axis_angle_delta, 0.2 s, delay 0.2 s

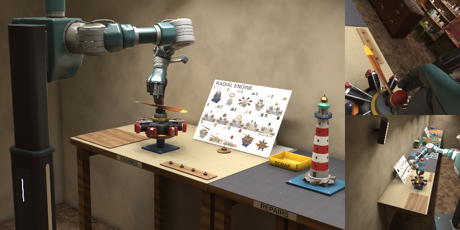R 466 -200 1014, -2 0 -100, -96 -28 2, 36, tips 14 21 124, 23 72 125, 6 72 125, -9 39 65, -22 39 60. Base. Camera -1374 -1299 1433, 85 48 -22, 49 -87 0

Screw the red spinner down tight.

position: 0.1 -0.2 0.0; rotation: 0.00 0.00 1.00 50.1; gripper: 3.5; thumb: 0.1 0.1 0.0; index: 0.1 0.1 0.0; middle: 0.0 0.0 0.0; ring: -0.1 0.1 0.1; little: 0.0 0.0 0.0
base: 0.0 0.0 0.0
